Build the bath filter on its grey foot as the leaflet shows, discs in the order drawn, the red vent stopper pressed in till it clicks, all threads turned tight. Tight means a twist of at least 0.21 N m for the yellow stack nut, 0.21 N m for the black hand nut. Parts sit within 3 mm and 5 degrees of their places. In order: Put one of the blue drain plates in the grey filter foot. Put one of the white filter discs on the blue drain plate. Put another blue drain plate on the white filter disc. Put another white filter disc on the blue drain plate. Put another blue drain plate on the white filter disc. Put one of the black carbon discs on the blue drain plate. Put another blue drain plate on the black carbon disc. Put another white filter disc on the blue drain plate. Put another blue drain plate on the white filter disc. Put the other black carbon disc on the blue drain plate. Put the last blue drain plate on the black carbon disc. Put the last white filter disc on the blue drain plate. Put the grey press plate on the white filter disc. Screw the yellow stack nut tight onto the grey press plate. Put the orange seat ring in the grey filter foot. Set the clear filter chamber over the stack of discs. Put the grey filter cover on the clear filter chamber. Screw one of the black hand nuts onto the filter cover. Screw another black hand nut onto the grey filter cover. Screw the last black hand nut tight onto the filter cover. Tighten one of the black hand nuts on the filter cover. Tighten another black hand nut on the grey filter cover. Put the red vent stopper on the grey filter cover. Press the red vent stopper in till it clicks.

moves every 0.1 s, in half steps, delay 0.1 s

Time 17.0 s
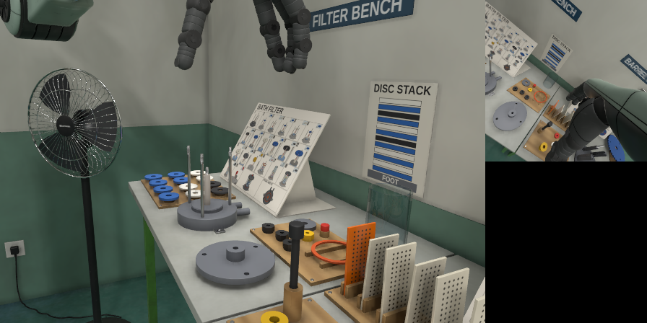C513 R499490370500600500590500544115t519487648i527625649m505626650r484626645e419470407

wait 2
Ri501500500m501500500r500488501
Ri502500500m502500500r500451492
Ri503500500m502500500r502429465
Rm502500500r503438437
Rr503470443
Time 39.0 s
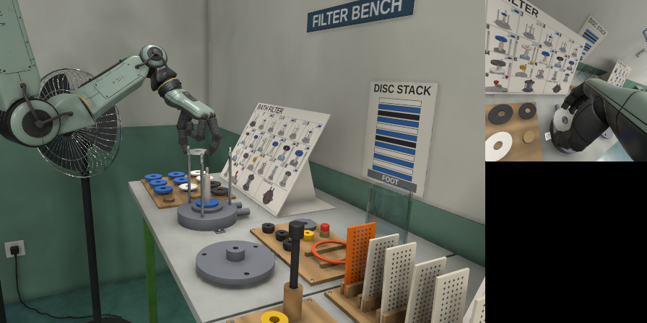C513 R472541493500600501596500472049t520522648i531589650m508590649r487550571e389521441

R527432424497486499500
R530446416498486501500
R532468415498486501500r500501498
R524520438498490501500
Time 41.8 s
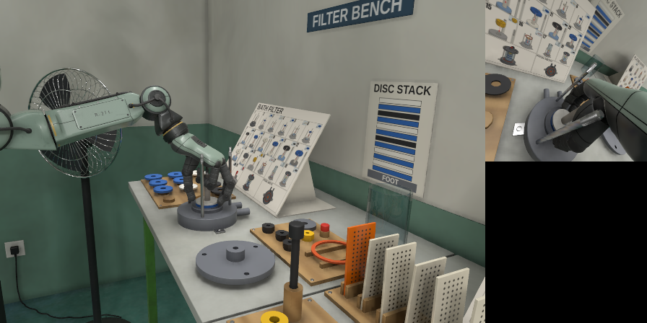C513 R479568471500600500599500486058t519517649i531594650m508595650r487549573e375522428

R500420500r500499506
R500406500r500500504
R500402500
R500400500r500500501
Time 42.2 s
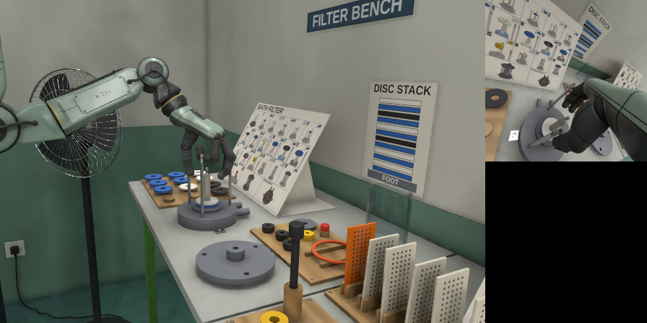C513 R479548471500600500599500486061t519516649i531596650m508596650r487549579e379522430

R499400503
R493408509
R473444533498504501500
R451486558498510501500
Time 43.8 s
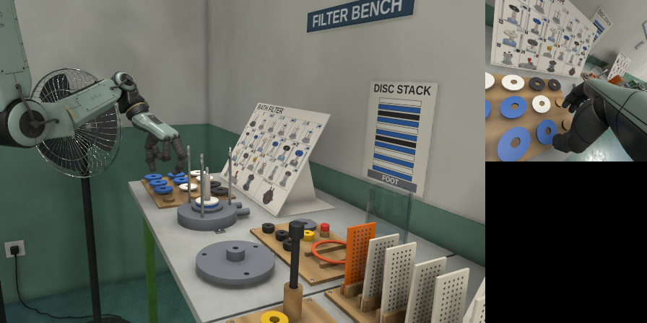C513 R443566514501600499594499466061t519516649i531596650m508596650r487548579e383521441

R492528508
R498508501
hold
hold
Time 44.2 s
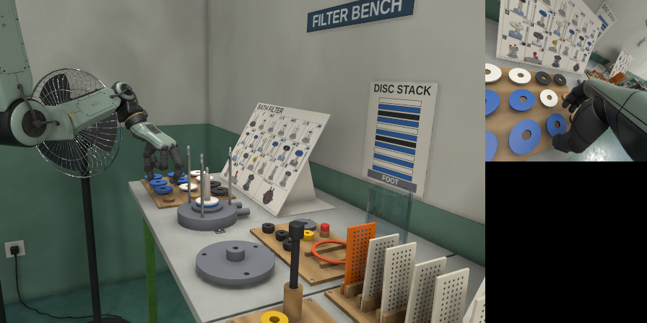C513 R442570515500600500594500466061t519516649i531596650m508596650r487548579e383521441

R503518501500502500500
R503536501502502499500
R502538499
R499530498t500502500i500498500m500498500
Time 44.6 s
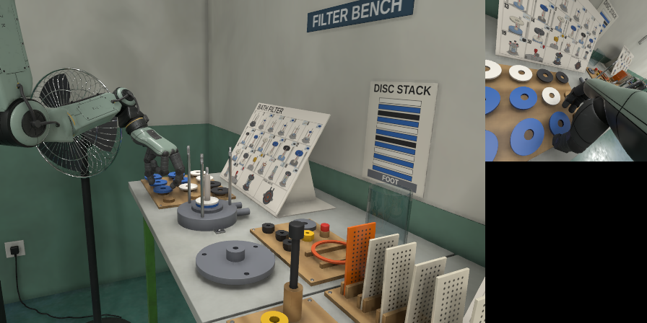C513 R442576515500600500594500465061t519516649i531596650m508596650r487548579e383521441

R500518500t500506500i500495500m500495500
Rt500509500i500491500m500492500
R500502500t500505500i500495500m500495500
R500502500t500499500i500495500m500499500
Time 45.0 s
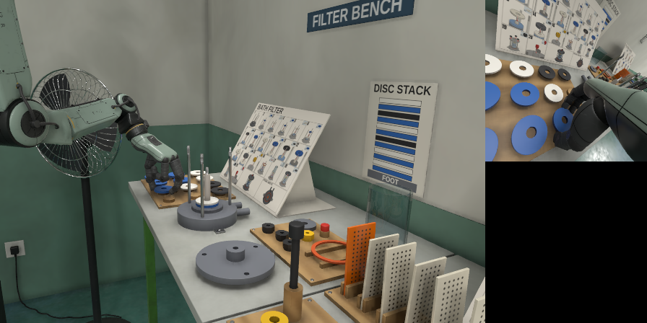C513 R442578515500600501594500465051t519521649i531590650m508591650r487548579e383521441

Rt500503500i500499500m500499500
R500494500t501509499i499497500m500497499r500500497
R500466500t501515498i499496499m500494498r500500496
R503436497t501513498
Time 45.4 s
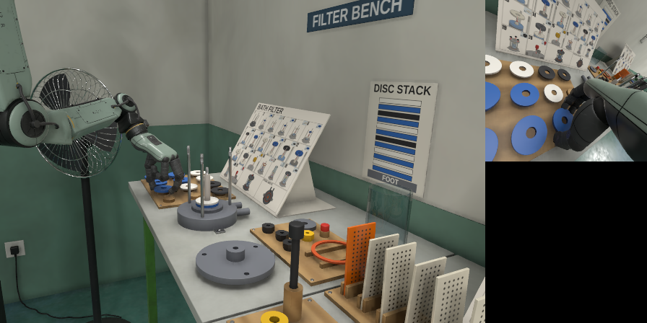C513 R442575515500600501594500465050t520522649i531590650m508591650r487549577e383521440

R511414489t501513498i499493499m500493499r500500497
R519402479498498501500m500493499r500500497
R531404465498494501500r500500497
R541412452500492500500r500501497
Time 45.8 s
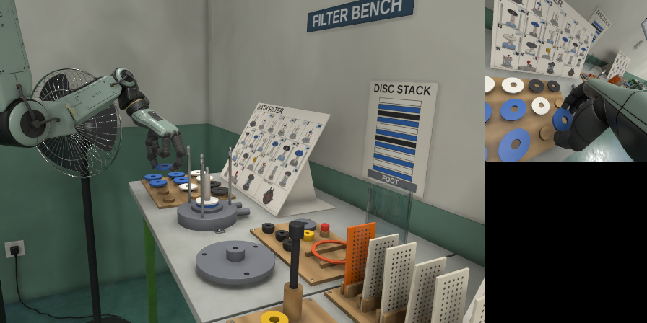C513 R446555510500600501594500467049t520522649i531590650m508590650r487549573e383521440

R549420442500492500500r500501497
R554428438498492501500
R559438434497490499500r500501497
R563444428499490498500
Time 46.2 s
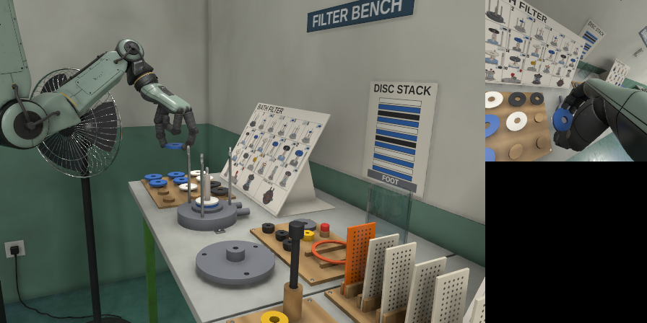C513 R458538497500600501597501474049t520522649i531590650m508590650r487550570e384521438

R564450425499490498500
R564454425497490499500t500513498r500502499
R568464424497490499500
R566484425499490498500
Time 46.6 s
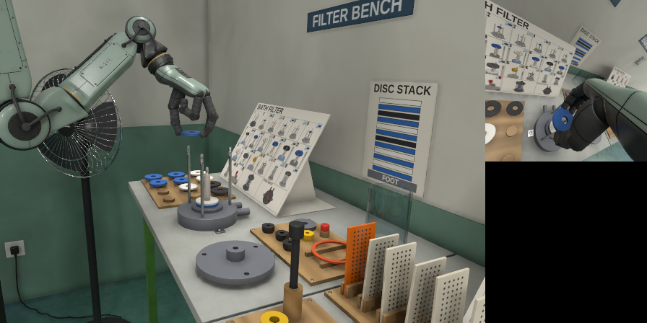C513 R472529480499600501598501482049t519522649i531590650m508590650r487552568e388521437

R549528442499494498500
R529570466499496498500
R512582486
R501570497
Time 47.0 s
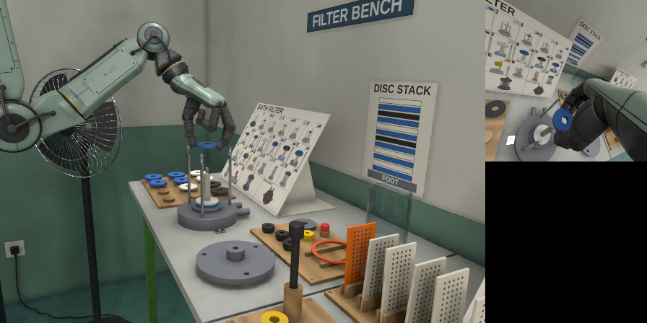C513 R480540471499600501599501486049t519522649i531590650m508590650r487552568e383522433

R498542501
hold
hold
hold
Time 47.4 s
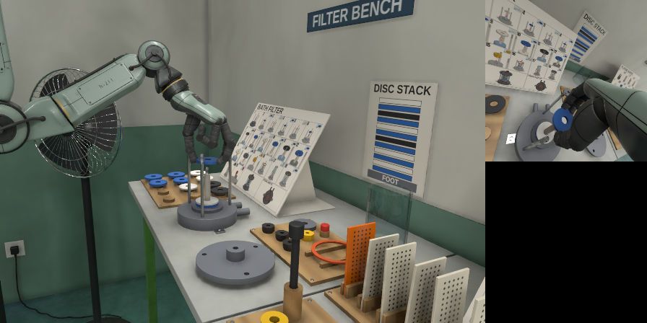C513 R480545471500600500599500486049t519522649i531590650m508590650r487552568e381522431

R497516503
R495536504
R494554502
R497568499
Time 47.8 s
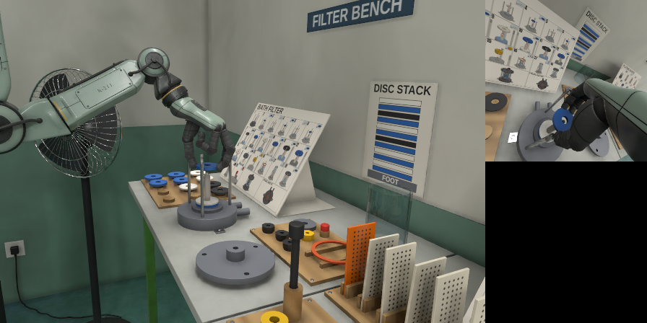C513 R479552471500600500599500486049t519522649i531590650m508590650r487552568e378522430

R499574498
R500570500t501510499i500495499m500495499
R500554500t500503500i500498500m500498500
R500536500t500499500i500501500m500501500
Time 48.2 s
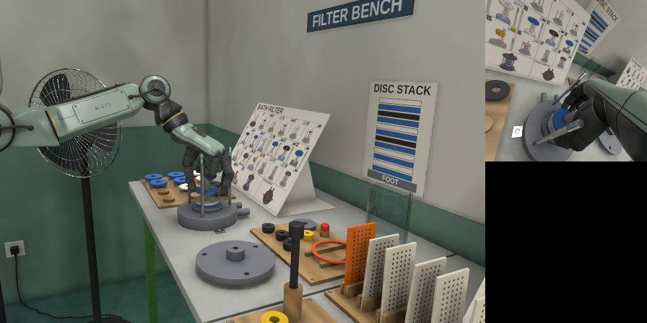C513 R479567471500600500599500486049t519521649i531589650m508590650r487552568e375522428

R500520500
Ri500501500m500501500
Rt500499500i500501500m500501500
R500500500t500497500i500503500m500503500
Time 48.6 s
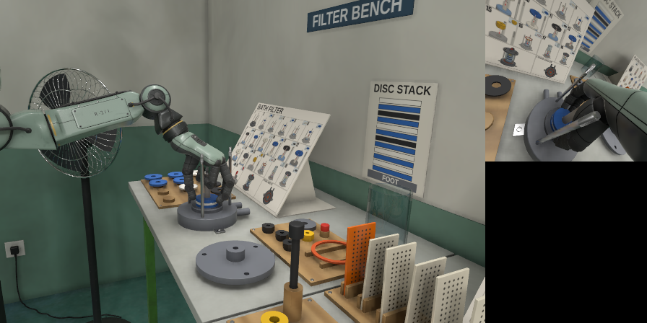C513 R479569471500600500599500486052t519520649i531591650m508592650r487552568e375522428

Ri500504500m500504500
Rm500502500r500499502
R500494500i500501500r500498506
R500470500t501498500i500502500m500502500
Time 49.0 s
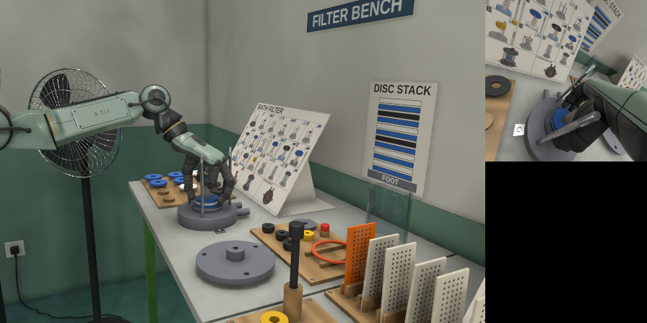C513 R479569471500600500599500486058t519517649i531595650m508595650r487551570e375522428

R500440500r500499507
R500416500r500499506
R500402500r500498505
R500398500
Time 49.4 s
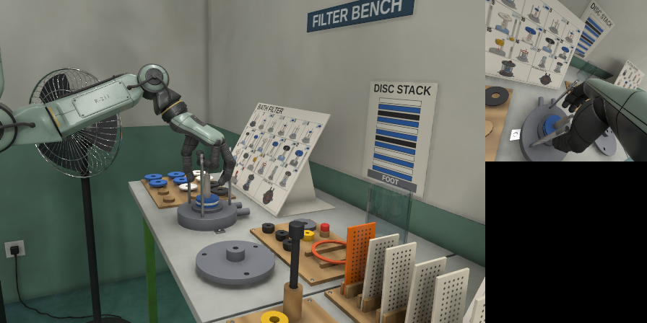C513 R479552471501600501599499486062t519516649i531596650m508597650r487549578e377522429

R501398502
R500398504r500500501
R499408513
R494456548
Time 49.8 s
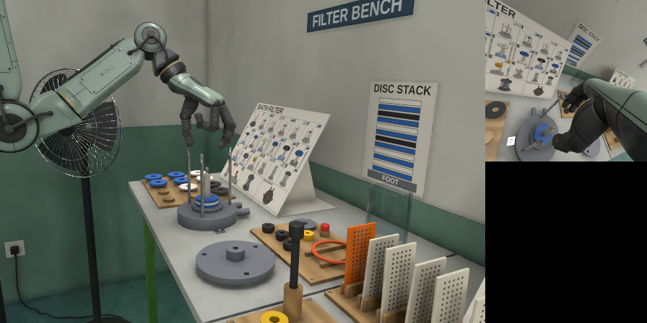C513 R479530473501600501599499486062t520516649i531596650m508597650r487548580e387521435

R489508583
R488538596
R488548594
R488550590
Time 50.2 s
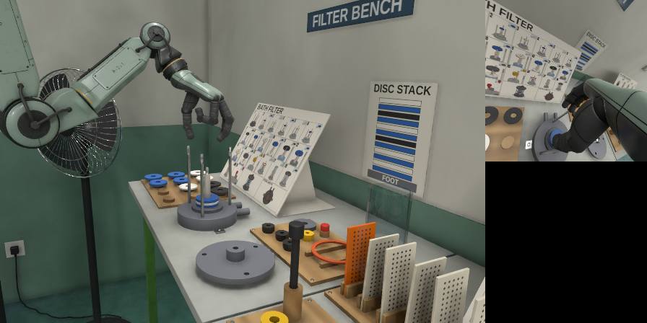C513 R476536492500600500599500486062t520516649i531596650m508597650r487548580e391521441

R489552587
R489552587
R487554588
R487554588
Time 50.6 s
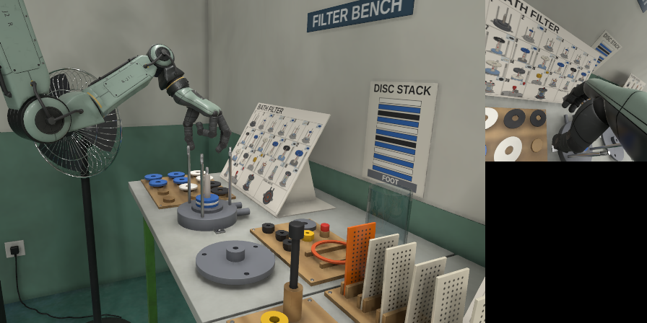C513 R474547511500600500599500486062t520516649i531596650m508597650r487548580e393519448

R489554587502498499500
R489554587
R489554587
R489554587
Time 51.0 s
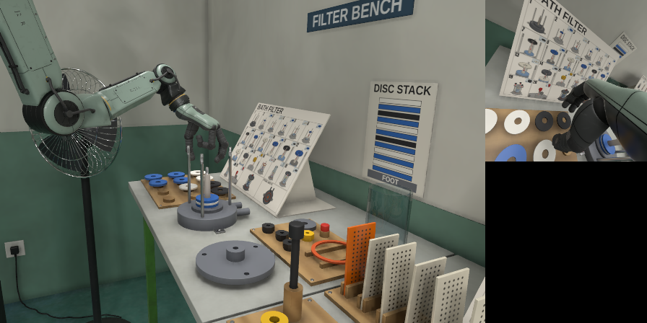C513 R472560531500600500599500486062t520516649i531596650m508597650r487548580e397516459

R488552585
R489544572
R493532555
R497518529
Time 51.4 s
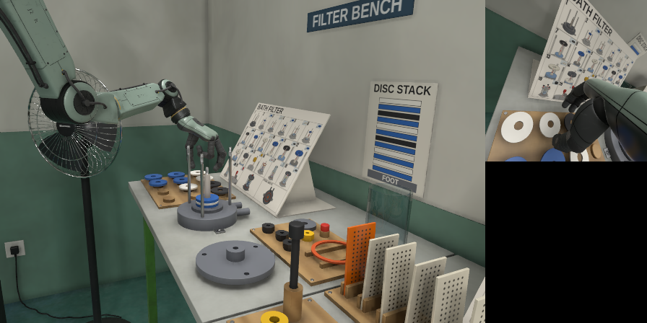C513 R470569547500600500599500486062t520516649i531596650m508597650r487548580e400511470

hold
hold
R501498497500500500500
hold
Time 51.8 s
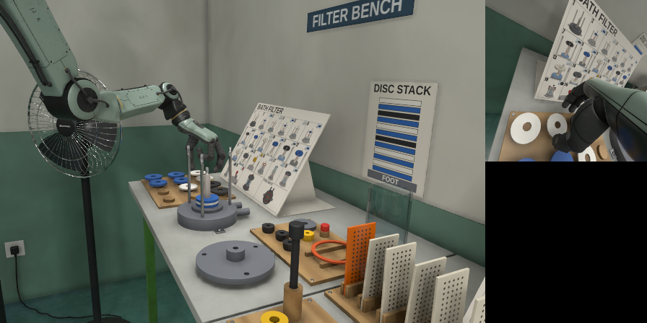C513 R470570548500600500599500486062t520516649i531596650m508597650r487548580e400511471

R501504502
R500518500
R501532497
R501536497
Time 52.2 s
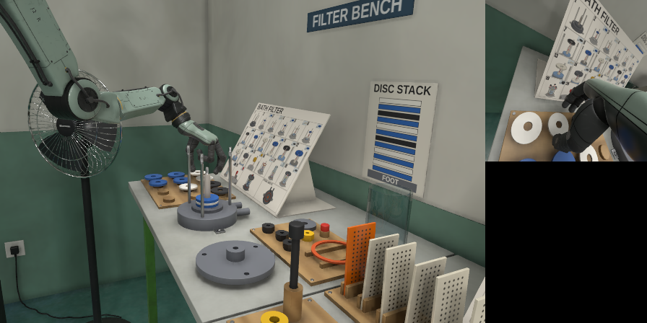C513 R470574548500600500599500486062t520516649i531596650m508597650r487548580e400511471

R500530500t500502500i500498500m500498500
R500518500t500505500i500495500m500494500
R500508500t500509500i500491500m500491500
Rt500505500i500495500m500494500
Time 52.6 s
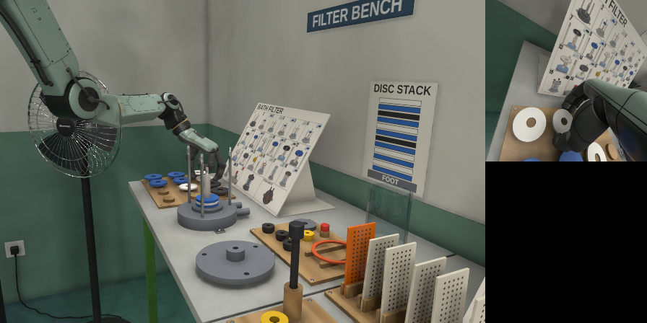C513 R470578548500600500599500486053t520520649i531592650m508592650r487548580e400511472

R500502500t500499500i500495500m500498500
Rt500502500i500499500m500498499
R500494500t500508499i499497500m500496499r500500497
R499470498t501514498i499496499m500494498r500500496
R500444494t501514498i499495499
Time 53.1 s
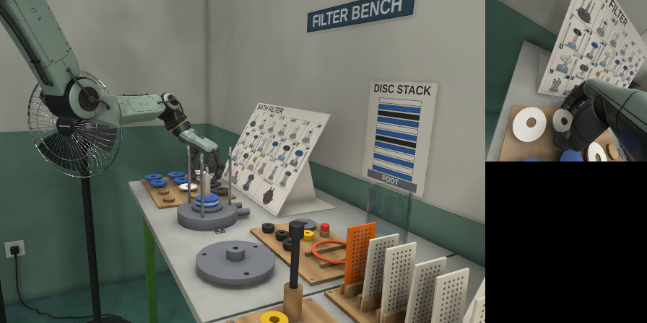C513 R470577548500600500599500486050t520521649i531589650m508590650r487548578e400511471

R502424480t501514498i500493499m500492498r500500496
R505416461
R508420442r500500497
R511430428i499493499r500501497
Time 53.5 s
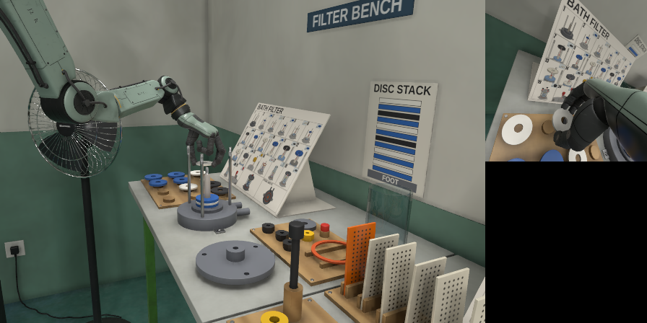C513 R470560542501600500599500487048t520522649i531589650m508590650r487548574e398514465

R512438421
R511442417r500501497
R512448415
R515452411r500501497
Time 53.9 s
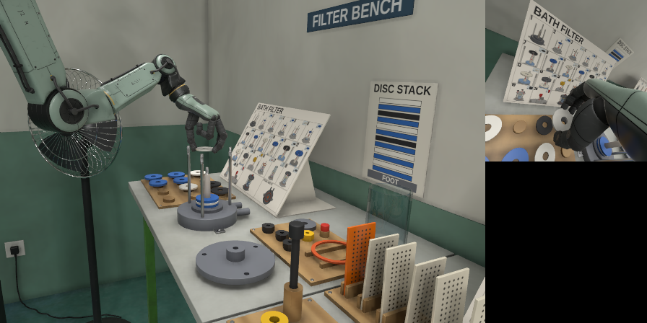C513 R473547524500600501599500487048t520522649i531588650m508589650r487550570e396517455

R514454409
R513456408
R513458408r500502499
R513458408
